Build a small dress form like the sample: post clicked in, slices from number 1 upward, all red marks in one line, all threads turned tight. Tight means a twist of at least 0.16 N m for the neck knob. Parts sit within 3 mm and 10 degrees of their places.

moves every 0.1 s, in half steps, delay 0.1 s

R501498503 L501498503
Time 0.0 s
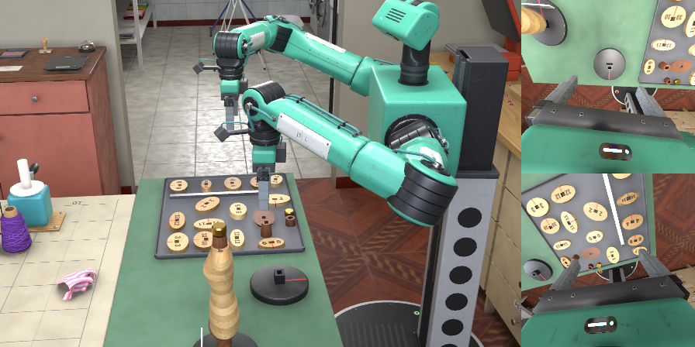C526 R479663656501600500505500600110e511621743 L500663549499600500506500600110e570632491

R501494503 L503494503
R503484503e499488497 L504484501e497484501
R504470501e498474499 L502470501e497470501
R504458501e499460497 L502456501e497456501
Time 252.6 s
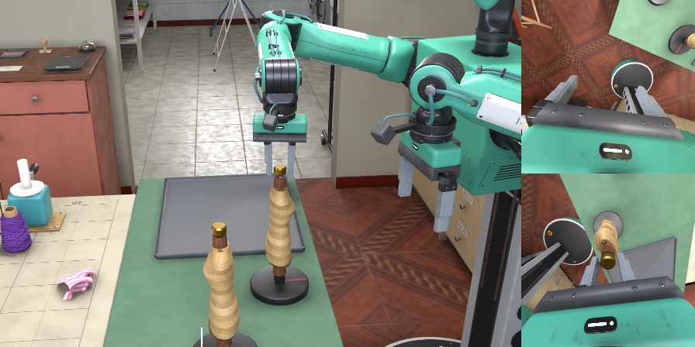C526 R509653552500600501400501496035e511597645 L563628468500600500475500597110e647597435

R502498502498388500500e496518496
R502500504500388500500
R502498504500386500500
R502498502500388500500e498514496
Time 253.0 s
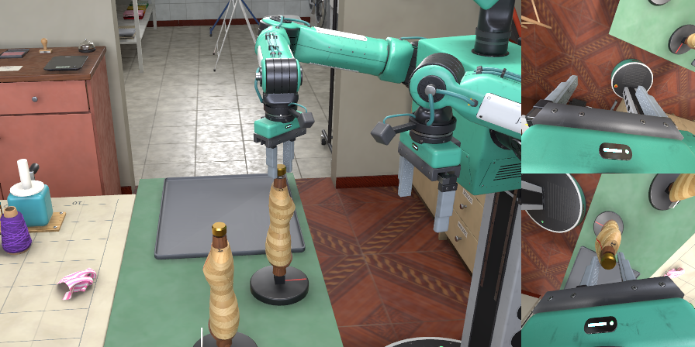C526 R509653552500600501433501425035e510601645 L563628468500600500475500597110e647596435

R500498502498388500500
R502498502498386500500
R502500504500388500500e498514496
R500498504500388500500
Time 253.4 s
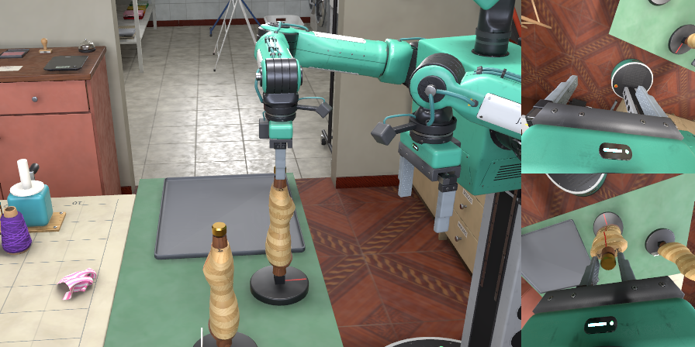C526 R509653552500600500509500400035e509604645 L563628468500600500475500597110e647597435

R500498504500388500500
R502498504498386500500e498514496
R502500502498388500500
R502498502498394500500
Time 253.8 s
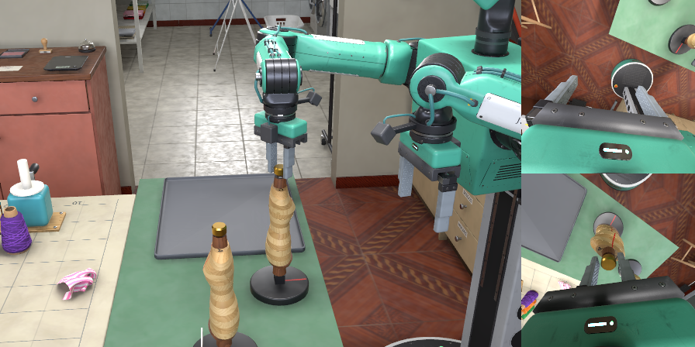C526 R509653552500600500578500438035e509607645 L563628468500600500475500597110e647597435

R502498502500432500500
hold
R502498504500496500500
R502498504500500500489
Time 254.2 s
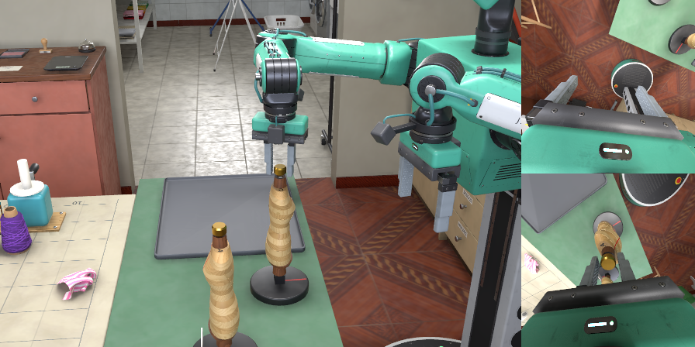C526 R509652552500600500596500474035e509609644 L563628468500600500475500597110e647596435

hold
hold
hold
R500498502500508500500
R500498502500546500500e502490498
